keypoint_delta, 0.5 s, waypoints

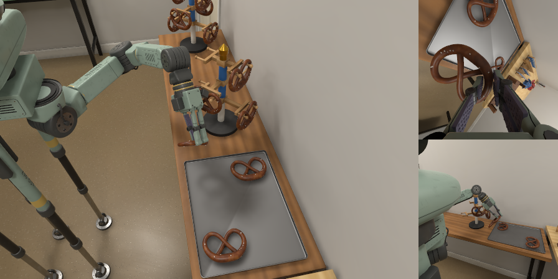R -37 662 598, 26 76 -60, 64 -60 -48, 20. Base. Camera 871, 0 74 67, 100 0 0

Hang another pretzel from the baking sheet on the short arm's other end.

R427492631513462456526478496 B500500500
